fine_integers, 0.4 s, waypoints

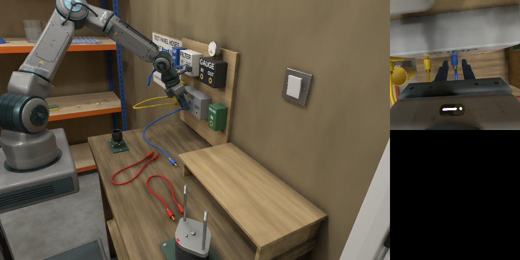R 656 70 176, 45 -2 -89, -4 -100 0, 33. Camera 128 -888 582, 47 77 -43, 86 -51 5
65606,7023,17609,30499,-681,7259,3312

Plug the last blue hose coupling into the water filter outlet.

60786,3154,21330,30771,-5208,6115,3312
